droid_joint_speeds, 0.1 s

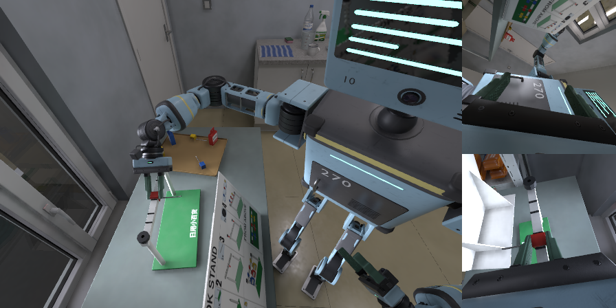R joints 108 87 -88 96 -58 54 -48, 508 -460 210, 50 51 -70, 72 -70 0, 26. L joints 3 34 -17 123 -49 67 19, 234 85 135, -12 -95 28, 42 21 89, 110. Torso joints 449. Base. Camera 614 -8 773, -51 -49 -71, -67 74 -3

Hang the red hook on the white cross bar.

[0.02, -0.03, 0.02, -0.03, -0.01, 0.08, 0.06, 0.67, 0.00, 0.00, 0.00, 0.00, 0.00, 0.00, 0.00, 0.00, 0.000, 0.000, 0.000, 0.00]
